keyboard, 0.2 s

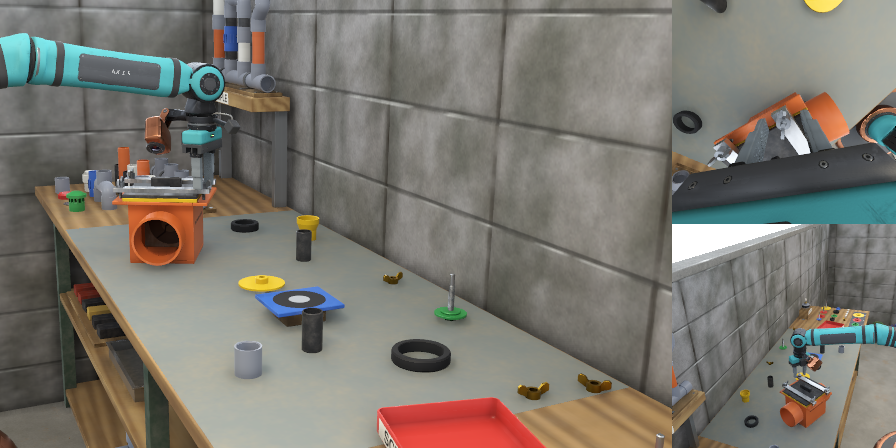R -293 360 1838, 0 100 0, -28 0 -96, 46. Camera 547, 1 24 97, 100 -2 0

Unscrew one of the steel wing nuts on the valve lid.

> r1 w1 e19
